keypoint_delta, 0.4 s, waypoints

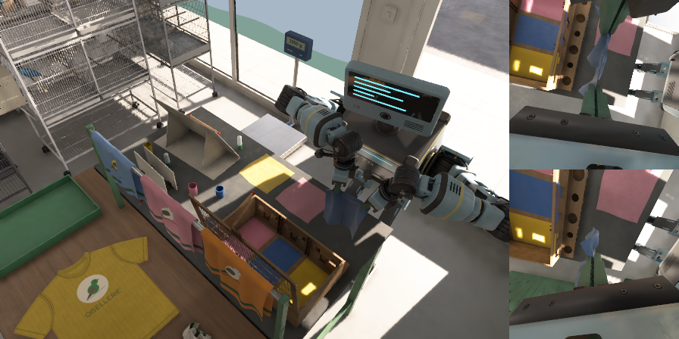R 295 968 848, 1 100 -1, 28 1 96, 3. L 378 968 772, -30 91 28, 68 0 73, 2. Base. Camera 1242, 0 72 70, 100 0 0

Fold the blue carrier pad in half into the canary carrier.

R503503503499500497501500506 L504502501499500497505500503
